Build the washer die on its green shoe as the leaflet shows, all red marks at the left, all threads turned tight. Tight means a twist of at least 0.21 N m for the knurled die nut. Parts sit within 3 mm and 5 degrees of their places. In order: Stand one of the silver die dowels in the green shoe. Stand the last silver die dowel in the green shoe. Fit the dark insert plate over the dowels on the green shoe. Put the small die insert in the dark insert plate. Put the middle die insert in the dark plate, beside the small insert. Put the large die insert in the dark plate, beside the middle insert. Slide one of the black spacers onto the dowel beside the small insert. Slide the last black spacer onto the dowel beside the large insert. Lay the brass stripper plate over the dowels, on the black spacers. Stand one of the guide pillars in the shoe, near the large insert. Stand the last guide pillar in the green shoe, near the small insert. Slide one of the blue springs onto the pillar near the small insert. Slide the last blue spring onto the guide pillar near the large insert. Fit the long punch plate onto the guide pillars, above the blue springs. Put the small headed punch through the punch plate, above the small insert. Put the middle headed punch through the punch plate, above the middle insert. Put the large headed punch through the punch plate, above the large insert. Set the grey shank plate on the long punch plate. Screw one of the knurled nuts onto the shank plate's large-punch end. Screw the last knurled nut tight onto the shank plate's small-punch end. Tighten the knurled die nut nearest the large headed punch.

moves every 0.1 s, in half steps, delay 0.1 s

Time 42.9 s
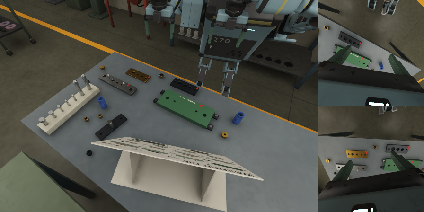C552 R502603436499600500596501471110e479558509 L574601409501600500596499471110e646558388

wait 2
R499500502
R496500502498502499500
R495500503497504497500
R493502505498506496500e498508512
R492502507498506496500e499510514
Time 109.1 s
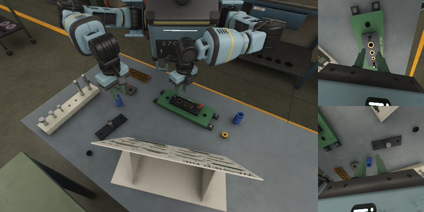C552 R460622356500600499433499426028e413570418 L527636370501600500582499557031e602579388

R501508506e499496504 L500498497
L500504500
R500502500 L500504500
hold
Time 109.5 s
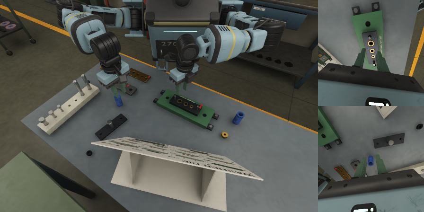C552 R460623358500600499433499426028e412570419 L528634370502600500582499557031e602579388

R500502500
hold
hold
hold
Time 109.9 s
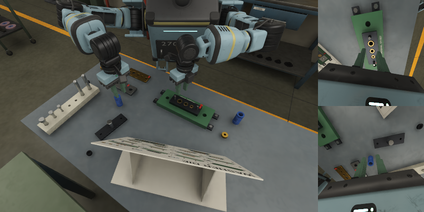C552 R460623358500600499433499426028e412570419 L528635370502600500582499557031e602579388

B501502500
B505506500
B511512500
B517518500
B522524500
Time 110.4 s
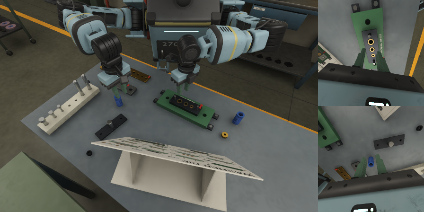C552 R462623357500600499433499426028e415570417 L530634368502600499582499557031e604579386

B526528500
B529531500
B531534500
B532534500
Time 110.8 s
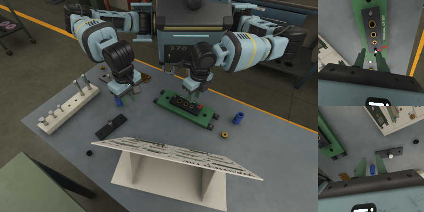C552 R474623345500600499433499426028e426570405 L541634356502600500582499557031e616579374

B531534500
B529532500
L499500502500502500500 B527529500
B524525500
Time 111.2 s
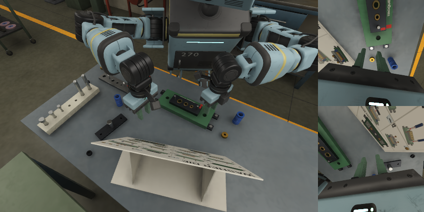C552 R488623330500600499433499426028e441570391 L556635341501600500582499557031e630579359

R497500500 B519521500
B513515500
B508509500
hold
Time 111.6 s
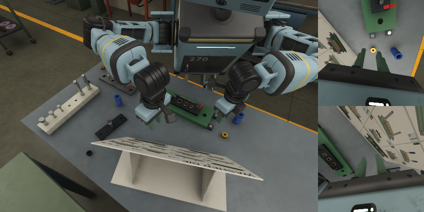C552 R497623320500600499433499426028e450570381 L565635332501600500582499557031e639579350

hold
hold
hold
hold
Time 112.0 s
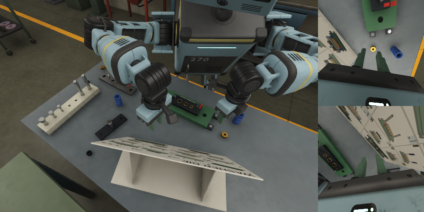C552 R497623320500600499433499426028e450570381 L565635332502600500582499557031e640579350

hold
hold
R486502504 L503492497
R470506509 L510484488
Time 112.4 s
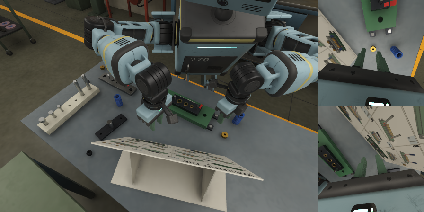C552 R498623320500600499433499426028e450570381 L566635332501600500582499557031e640579350

R443512516 L522482469
R422516520 L535486451
R409518524 L542490439
R405518526500500500503e452522556 L544494436
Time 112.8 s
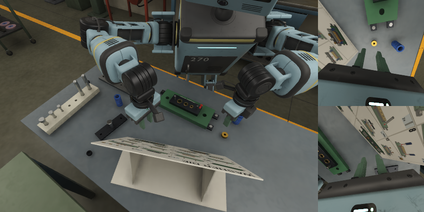C552 R486626323500600499433499426028e443573387 L570631325501600500582499557031e642578350

R403518527 L542498442
R403518524502500501506 L535500451
R400520519 L523506465
R400522512 L514512480
